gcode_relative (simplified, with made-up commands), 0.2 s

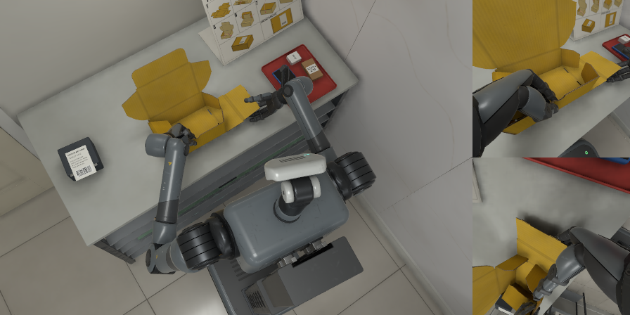R 527 -168 75, 25 95 -17, 0 -17 -98, 96, tips 17 -13 122, 29 105 124, 6 107 125, -18 107 121. L 482 85 94, -33 -52 -79, -94 9 33, 0, tips 17 -37 122, 24 -52 124, 6 -51 123, -13 -49 120. Base. Camera -85 245 1572, 28 -18 -94, -44 -90 4

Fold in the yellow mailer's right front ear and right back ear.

T1 G91 G1 X1.8 Y2.9 Z0.3 A0.9 B0.1 C0.0 S96.0
T1 M100 (index) 0.1 0.2 -1.0
T2 G91 G1 X-5.6 Y-3.5 Z-18.8 A3.3 B-4.3 C-0.1 S0.0
